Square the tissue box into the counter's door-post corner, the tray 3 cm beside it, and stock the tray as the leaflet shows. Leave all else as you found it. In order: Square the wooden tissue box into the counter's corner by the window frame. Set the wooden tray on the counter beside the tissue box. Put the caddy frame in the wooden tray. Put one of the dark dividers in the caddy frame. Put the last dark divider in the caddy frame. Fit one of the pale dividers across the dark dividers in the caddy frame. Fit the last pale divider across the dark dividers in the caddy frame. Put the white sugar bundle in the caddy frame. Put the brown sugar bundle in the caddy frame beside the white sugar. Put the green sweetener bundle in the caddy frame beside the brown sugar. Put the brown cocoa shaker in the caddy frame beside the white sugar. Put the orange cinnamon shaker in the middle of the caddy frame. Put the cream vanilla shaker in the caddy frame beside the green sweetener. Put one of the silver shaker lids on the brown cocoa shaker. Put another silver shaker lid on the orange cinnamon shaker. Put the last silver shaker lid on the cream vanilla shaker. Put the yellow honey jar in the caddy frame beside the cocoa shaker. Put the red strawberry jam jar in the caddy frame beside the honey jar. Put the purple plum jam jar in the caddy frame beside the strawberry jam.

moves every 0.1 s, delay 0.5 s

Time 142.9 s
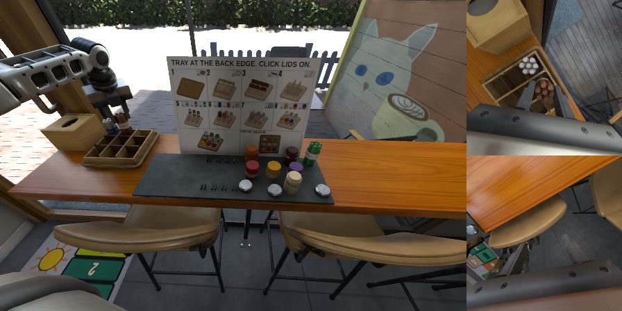C543 R624562288500600500595500470070e624517216 L397582380482597519574500568036e392531299 E517543

L500501500
hold
L500498500
L500490500
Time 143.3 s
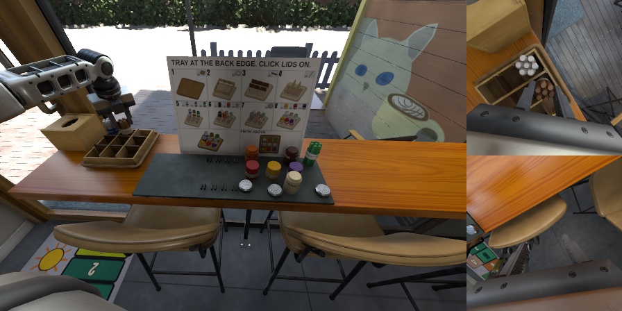C543 R624562288500600500595500470070e624517216 L397587380482597519574500568036e392533299 E517543

L501481499e500491499
L507473494500502500500
L515472486500505500500
L529482475500509500500
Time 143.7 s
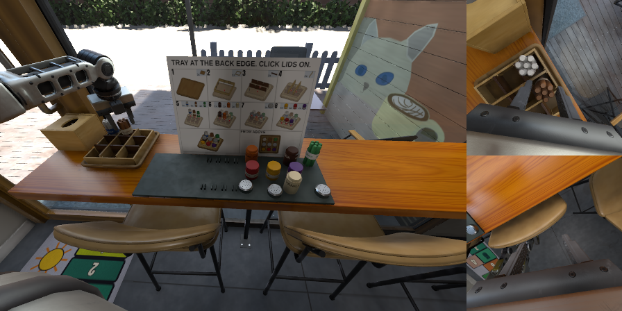C543 R624562288500600500595500470070e624517216 L397587380482597519574500568048e392533299 E517543

L540495465500513500504
L546501461500515500500
L547502460499515500500
L550502463499515499500
